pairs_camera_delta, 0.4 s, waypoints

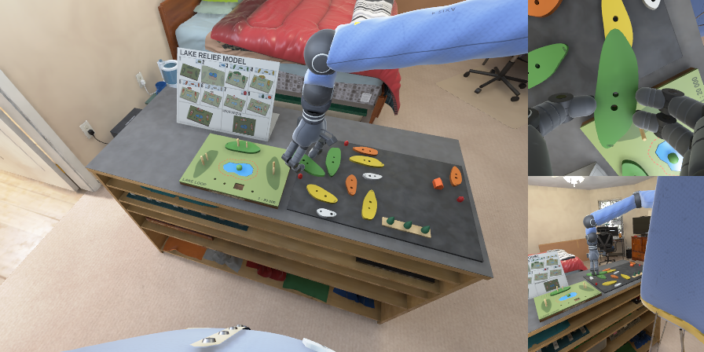R 134 -48 821, 0 63 78, -77 50 -40, 43, tips 0 -34 160, 15 31 160, -15 31 161. Base. Camera 717, 0 -62 -78

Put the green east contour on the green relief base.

position x=-73 y=-10 z=+14 rotation rx=+0.1 ry=+16.0 rz=+20.7 grip=-15 thumb thumb_x=+0 thumb_y=+6 thumb_z=-2 index index_x=+0 index_y=-7 index_z=-3 middle middle_x=+0 middle_y=-5 middle_z=-1 | base forward=+0 left=+0 turn_left=+0.0
